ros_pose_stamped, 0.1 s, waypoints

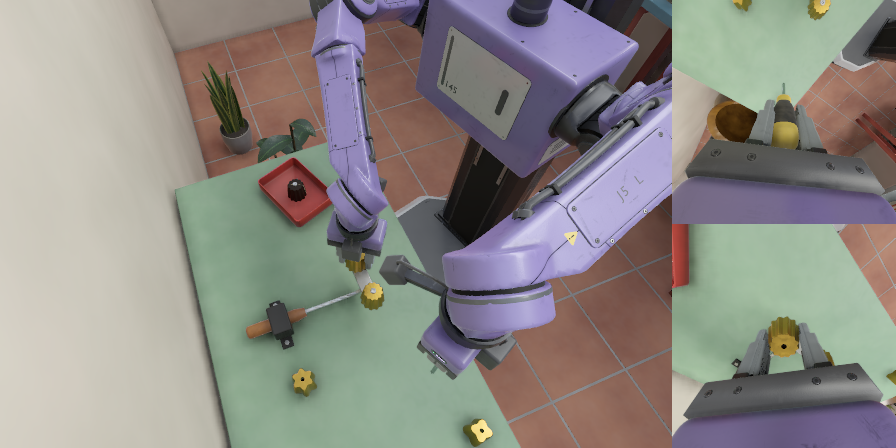R 493 95 95, 0 0 -100, -63 78 0, 41. L 536 340 296, -2 1 -100, -99 -17 1, 28. Base. Camera 713 376 823, -27 -43 -86, -81 58 -3
right_pose: {position: {x: 0.4930, y: 0.0947, z: 0.0953}, orientation: {x: 0.335, y: -0.942, z: 0.000, w: 0.003}}
right_gripper: {position: 0.0414}
left_pose: {position: {x: 0.5365, y: 0.3399, z: 0.2955}, orientation: {x: 0.764, y: -0.645, z: -0.008, w: 0.003}}
left_gripper: {position: 0.0283}
base: {forward: 0.0000, left: 0.0000, turn_left: 0.000}

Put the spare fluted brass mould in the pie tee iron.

right_pose: {position: {x: 0.4925, y: 0.0941, z: 0.0942}, orientation: {x: 0.331, y: -0.944, z: -0.001, w: 0.004}}
right_gripper: {position: 0.0544}
left_pose: {position: {x: 0.5361, y: 0.3395, z: 0.2961}, orientation: {x: 0.761, y: -0.649, z: -0.009, w: 0.004}}
left_gripper: {position: 0.0000}
